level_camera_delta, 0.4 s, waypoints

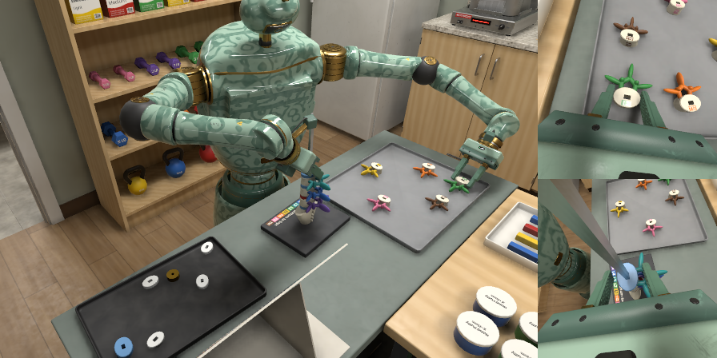R 96 564 829, 47 73 49, 73 -1 -69, 51. L 593 726 1003, -55 73 -40, -59 0 81, 43. Base. Camera 1503, -1 58 81, 100 1 0

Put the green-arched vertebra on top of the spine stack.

R486479486500501500500 L493476495500497500490 B500500500
